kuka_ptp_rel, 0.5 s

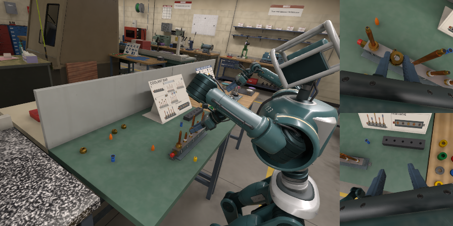R joints 83 100 -57 119 -78 74 2, 400 -405 264, 58 21 -79, 35 -94 1, 50. L joints 115 12 -115 126 -117 88 131, 422 52 130, 69 18 -70, 25 -97 0, 29. Torso joints 373. Base. Camera 116 833 586, 46 -78 -42, -83 -54 10

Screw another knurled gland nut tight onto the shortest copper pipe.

R: PTP_REL {A1 0.03, A2 -0.01, A3 0.04, A4 -0.04, A5 0.03, A6 0.06, A7 -0.02}
L: PTP_REL {A1 -0.16, A2 1.77, A3 -2.83, A4 -2.65, A5 -2.19, A6 -3.61, A7 -2.79}
L: GRIP(0.0)
